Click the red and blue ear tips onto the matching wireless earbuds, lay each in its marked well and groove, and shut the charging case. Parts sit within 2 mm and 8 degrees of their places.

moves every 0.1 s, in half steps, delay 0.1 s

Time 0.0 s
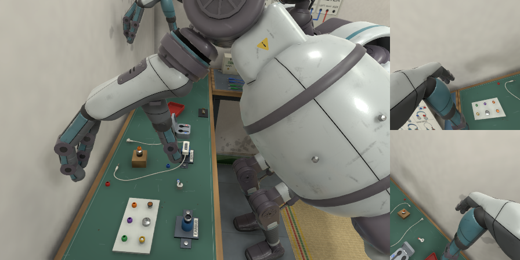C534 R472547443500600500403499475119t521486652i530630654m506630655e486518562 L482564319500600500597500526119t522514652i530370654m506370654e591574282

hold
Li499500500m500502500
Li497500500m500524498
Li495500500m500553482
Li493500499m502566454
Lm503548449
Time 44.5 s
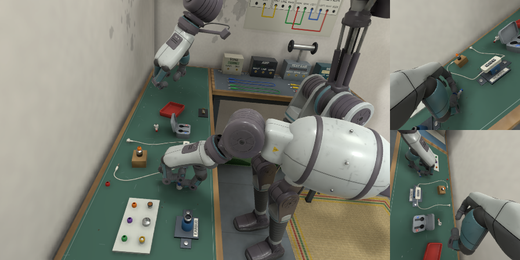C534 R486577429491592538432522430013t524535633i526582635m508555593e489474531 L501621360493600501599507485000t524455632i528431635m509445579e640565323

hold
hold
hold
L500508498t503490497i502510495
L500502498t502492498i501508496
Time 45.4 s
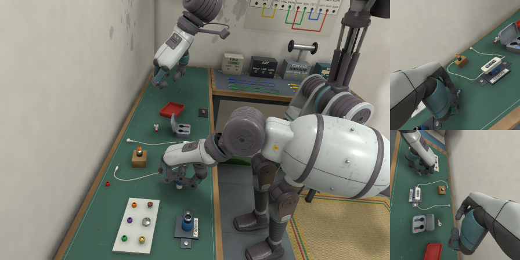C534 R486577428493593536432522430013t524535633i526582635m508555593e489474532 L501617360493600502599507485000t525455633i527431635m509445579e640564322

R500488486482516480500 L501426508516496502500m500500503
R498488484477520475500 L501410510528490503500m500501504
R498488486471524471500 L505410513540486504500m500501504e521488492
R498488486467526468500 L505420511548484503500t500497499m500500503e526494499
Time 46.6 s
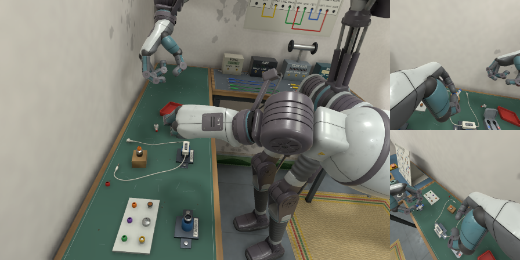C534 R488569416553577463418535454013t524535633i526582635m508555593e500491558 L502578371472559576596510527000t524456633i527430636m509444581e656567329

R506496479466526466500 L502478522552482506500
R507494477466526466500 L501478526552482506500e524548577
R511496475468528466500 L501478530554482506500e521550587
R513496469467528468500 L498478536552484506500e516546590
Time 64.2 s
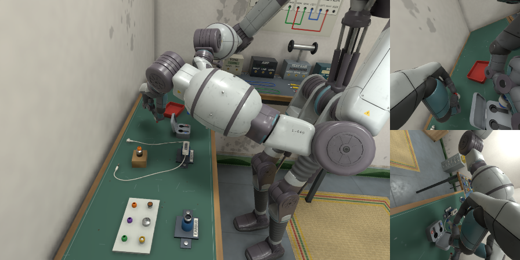C534 R502599426454586479535496406002t524538634i528567635m509554585e559570561 L474606428504599513562508422000t525456633i528432636m508445579e587575356

R474520477509540469500 L495442475538484466500
R474526479509536471500t500503499 L497454475540482464500
R476530481507528477500m500500499 L495458475538482464500
R481534486504520484500 L496468477538482466500
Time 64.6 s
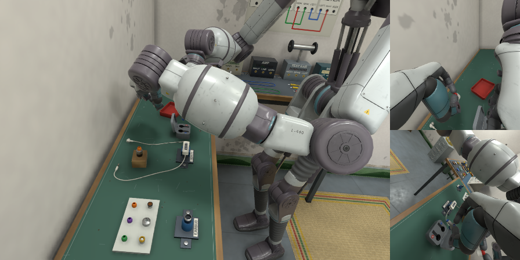C534 R497604422470595494509496400002t524538634i528567635m509554585e559577548 L474594424524588541573511433000t525456633i528432636m508445580e584575357

R491536491503512492500 L496472479538482466500
R496526496m500500501 L498480482534484469500
R498514500500502500500 L500484484529486475500
R500504500500500500500 L499490490522490482500
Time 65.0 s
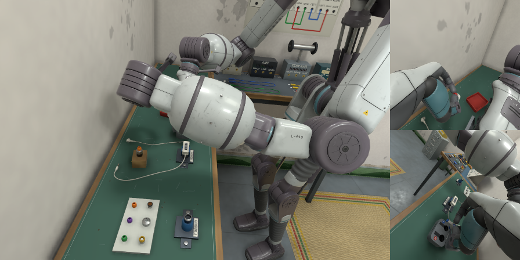C534 R495610421473596497503497400002t524538634i528567635m509554585e560579544 L473588421535569564583509445000t525456633i528432636m508445580e585576359

L501494494516492486500
L498494496509496491500
hold
hold
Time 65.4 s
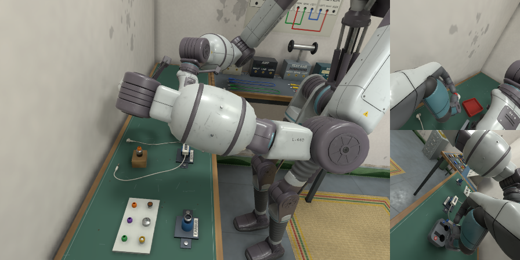C534 R496610421473596497503498400002t524538634i528567635m509554585e560579544 L473587421537561570585508449000t525456633i528432636m508445580e585576360

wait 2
R500508500502498496500
R502514498505494492500
R500518498505494490500
R500520500505494492500e484494496
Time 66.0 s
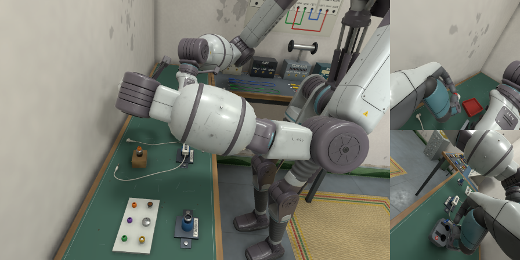C534 R496612421476597498506499400002t524539634i528567635m509554585e558578543 L473587421537561570585508449000t525456633i528432636m508445580e585576360

R500518500e490496501
R500516500
R502516500
R502510500
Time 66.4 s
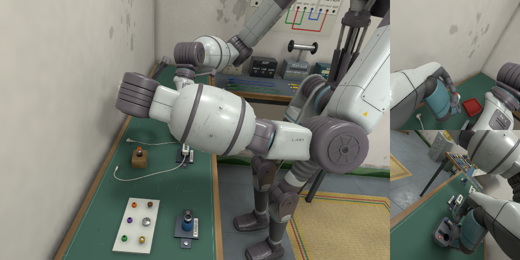C534 R496616421479598499508501400002t524539634i528567635m509554585e557578543 L473587421537561570585507449000t525456633i528432636m508445580e585576360

R500506500
R500504500
hold
hold
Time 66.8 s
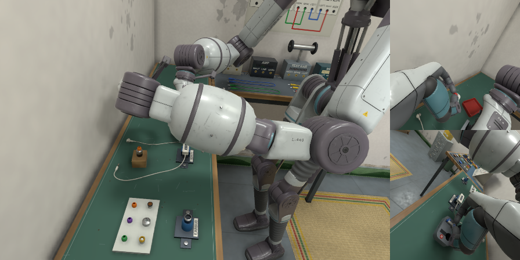C534 R496617421479598499508501400002t524539634i528567635m509554585e557578543 L473587421537561570585508449000t525456633i528432636m508445580e585576360

hold
R500502500t500501499i500499499
Rt500501500i500499500 L500500498502498498500
Rt500499500i500501500 L500498496507496493500
L501494494513494487500
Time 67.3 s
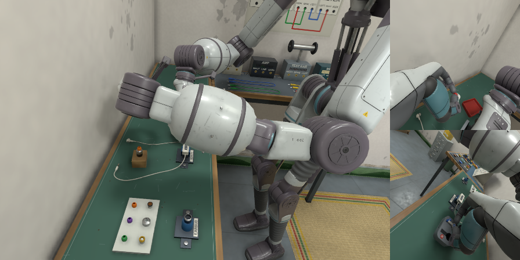C534 R496617421479598499508501400002t524538634i527568636m509554585e557578543 L473586420537559572586507450000t525456633i528432636m508445580e586577360

R500496500t500498500i500502500 L501490490522490482500
R500492500t500497500i499507500m500500503 L501490488529486477500
R502482500t500499500i499508500 L502490486533484471500
R502468500t500502500i499505500m500500506 L500488486534484469500
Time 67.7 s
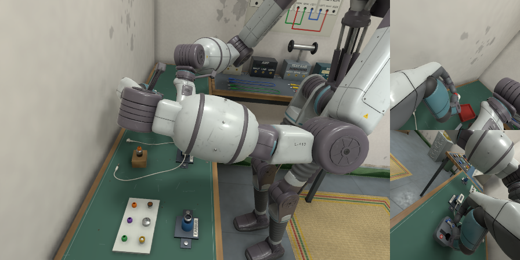C534 R496615421479598499508501400007t524536633i527574635m509554588e557578543 L474583418538538584591501459000t525456633i528432636m508444580e588579363

R498446504496502500500t500499500i499505500 L502486486536484470500
R491426507492502499500t500495500i499506500 L503488488536484470500
R482408516482504500500t500495500i499506500m500500502e491482529 L503488490536482468500
R476398521470504501500t500498500e501482544 L503488492536482468500e537516514
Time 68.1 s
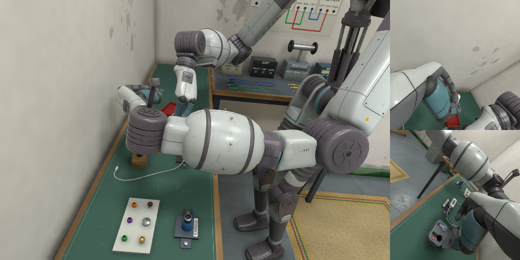C534 R495601422478597493506494400014t524533633i526581635m509554592e555576546 L474579416532507594594489469000t525456633i528432636m508444580e594583368

R471400529460506502500t500501500e520486555 L505486494536484470500e542514501
R469410529454508501500e536494554 L507488495536484470500e544518507
R467420527450510500500e547498549 L506484497538482468500e546522525
R467430527447510502500 L506480499536482470500e550518518
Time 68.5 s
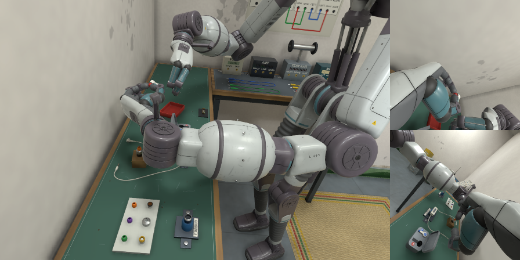C534 R488581426476590464502464407014t524534633i526582636m509554593e561574556 L474575415518477595594474476000t525456633i528432636m508444580e602586370

R469440527447508502500 L506480505531486473500e548512501
R467446523449508502500 L505478507527488477500e542510501
R466450516449510502500 L505478509522490482500
R464456514449510502500 L505478511515492490500
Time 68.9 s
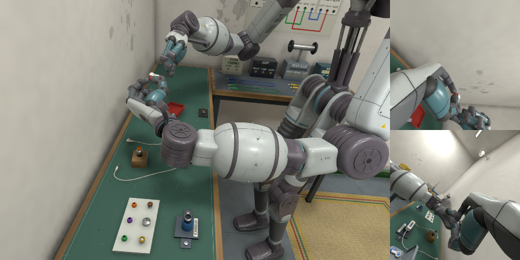C534 R482567430472572436498433426014t524534633i526582636m509554593e571576560 L474569416504457590590463478000t525456633i528432636m508444580e611589371

R467464508454510501500 L503484510507496495500
R470472499462508502500 L501490508
R475482489472506501500
R480488484482506502500
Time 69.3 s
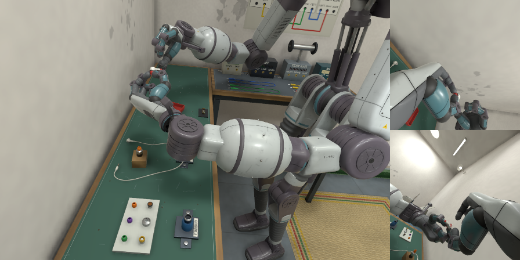C534 R476560429468552420495415447014t524534633i526582636m509554593e579583549 L475567418501454589590461479000t525456633i528432636m508444580e613589372

R488494485490504501500 L498500500
R493498489
hold
hold
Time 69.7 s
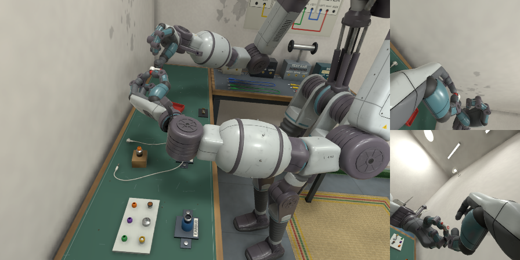C534 R474559427466548419495413451014t524534633i526582636m509554593e580585545 L474567418501454589590461479000t525456633i528432636m508444580e613589372

hold
hold
R499506490500498502500
R498512480499498506500e501510470
R499516472499498506500
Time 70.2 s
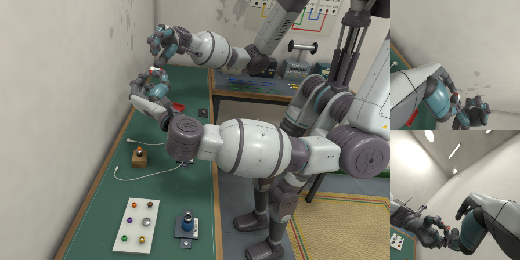C534 R474560425466547418497413451014t524534633i526582636m509554593e580586542 L474567418501454589590461479000t525456633i528432636m508444580e613589372

R499514472500498504500
R499512476
R498510482500500502500t500502500i500498500
R499508490t500505500i500495500
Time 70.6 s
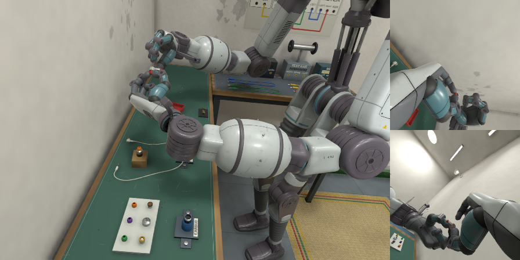C534 R473563420466546418499413451013t524534633i526582636m509554593e579588537 L474567418501454589590461479000t525456633i528432636m508444580e613589372

R501504494i501495500
Ri501495500
Ri501495500
Rt500501500i500495500
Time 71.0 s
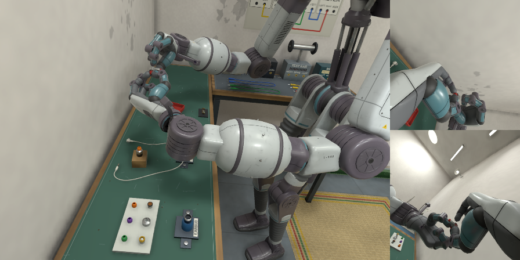C534 R473563419466546418500413451005t524539633i527575636m509554593e580588536 L474567418501454589590461479000t525456633i528432636m508445580e613589372

Rt500502500i500495500
Rt500504500i500495500
Rt500504500i501495500
Rt500500499i500499499
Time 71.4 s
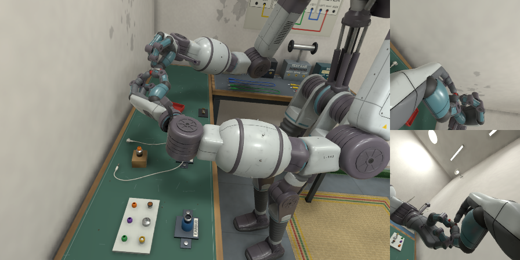C534 R473563419466546418500413451001t524541634i527571636m509554593e580588536 L474567417501454589590461479000t525456633i528432636m508444580e613589372

Rt501502498i501497497m500500498
Rt501503498i501496497m500500496 Lt500497499
Rt501505498i501495498
Ri501496499m500500496
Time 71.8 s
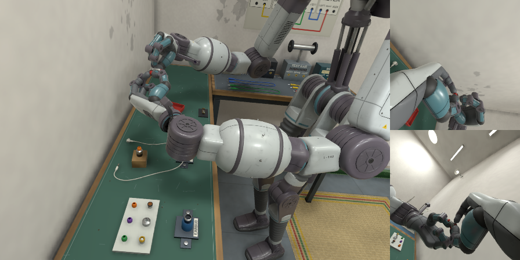C534 R473563419466546418500413451001t524541633i527570635m509554590e580588536 L474567417501454589590461479000t525456633i528432636m508444580e613589372

Rt500503499i500497499m500500496
Rm500500496 Lt500498499i500503498
R500500500m500500497 Lt500499500i500501500
Rt501503499m500501498 L500498502t500501500i500499500
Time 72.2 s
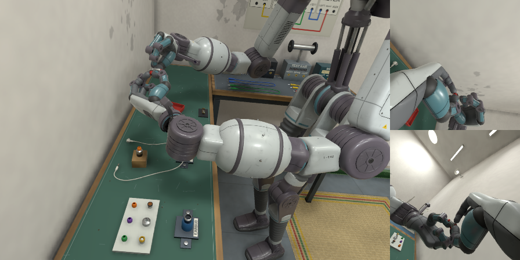C534 R473563419466546418500413451001t524541633i527570636m509554585e580588536 L474567417501454589590461479000t525457633i527432635m508444580e613589372

R500500502
L500500502t500501500i500499500
R500500500 L500502498t500501500i500499500
R502500502 L501506490t501504500i500497500
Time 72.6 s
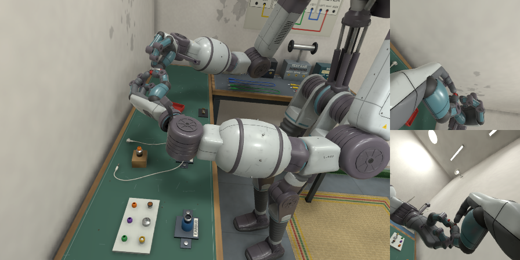C534 R473563420466546418500413451002t524541633i527570636m509555584e580588537 L474567418501454589590461479000t524458633i528430636m508444580e613589372

R510498515504500500500 L500510480t500508500i499492499m500501504
R523500531510500499500 L499514470i499491499m500500507
R534510540522498498500 L501508458t500503500m500500507
R542520539535496496500e483458599 L502500446t499499500i499497500m500500507
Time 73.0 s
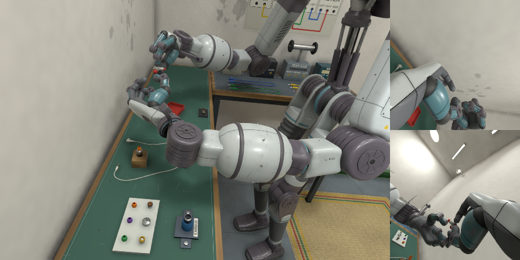C534 R478564425466553422499417444002t524541633i527570636m509555584e580584547 L474569411501454589590461479012t525465633i527421635m508445586e612589370

R541530529543496495500t501504498m500500499 L503496432m500501506
R539540514547496495500i501496498m500500498 L502498424
R534548504551496496500t500505498m500500497 L501498432m500500503
R532556500551496496500t500506498i501495498m500500497 L501498452
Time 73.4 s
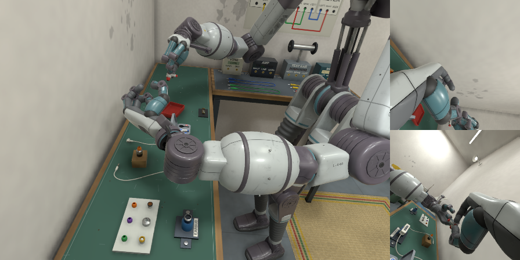C534 R486573429470576443498440420002t524541633i527570636m509555582e572575562 L475568397501454589590461479010t524463633i526420635m508446592e612586363

R531566495551496496500i501494497m500501497 L501498474
R531576493549496495500 L501498488
R529586493547498495500
R527596493543498495500i501495497
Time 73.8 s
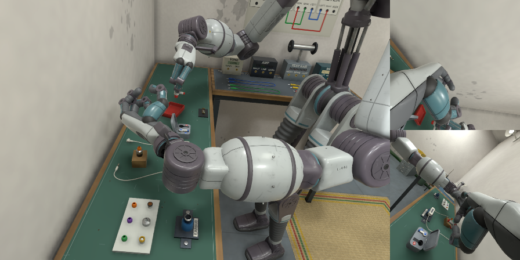C534 R493590430474592472498470404002t524541634i527570636m509556579e566575559 L475568393501454589590461479010t524463633i526420635m508446593e611586362

R521592492533498496500t501505498i501496498e491510471
R515580496520498498500t501503499i501497499m500499501e500508482
R510560499510498499500m500499502
R508544501m500499503
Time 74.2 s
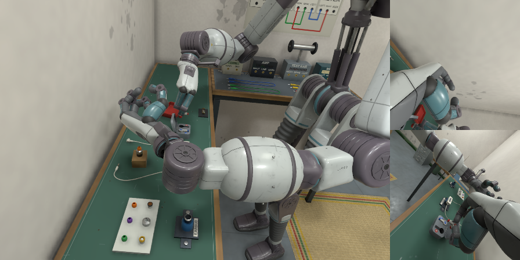C534 R496607429476596488499487401001t524541634i528570636m509555580e566577555 L475568393501454589590461479010t524463633i526420635m508446593e611586362

R504524500502500500500i500497498m500500503
R502512500
hold
R500502500
